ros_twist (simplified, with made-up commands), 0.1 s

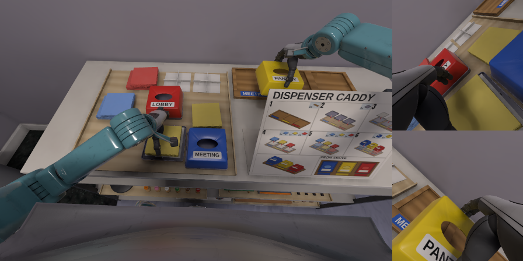R 634 -300 153, -1 0 -100, 100 0 -1, 96, tips 16 -24 116, 21 113 120, 4 114 120. L 393 129 74, -3 0 -100, -100 1 3, 96, tips 13 27 114, 21 -121 114, 4 -122 115. Base. Camera 122 3 565, 51 2 -86, 4 -100 0

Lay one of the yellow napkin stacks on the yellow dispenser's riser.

right_twist: {linear: {x: 0.000, y: 0.000, z: 0.000}, angular: {x: 0.00, y: 0.00, z: 0.00}}
right_gripper: {position: 0.096}
right_thumb: {thumb_x: 0.000, thumb_y: 0.000, thumb_z: 0.000}
right_index: {index_x: 0.000, index_y: 0.000, index_z: 0.000}
right_middle: {middle_x: 0.000, middle_y: 0.000, middle_z: 0.000}
left_twist: {linear: {x: 0.044, y: -0.041, z: 0.137}, angular: {x: -0.01, y: -0.04, z: -0.57}}
left_gripper: {position: 0.096}
left_thumb: {thumb_x: 0.000, thumb_y: 0.000, thumb_z: 0.000}
left_index: {index_x: 0.000, index_y: 0.000, index_z: 0.000}
left_middle: {middle_x: 0.000, middle_y: 0.000, middle_z: 0.000}
cmd_vel: {linear: {x: 0.000, y: 0.000}, angular: {z: 0.00}}
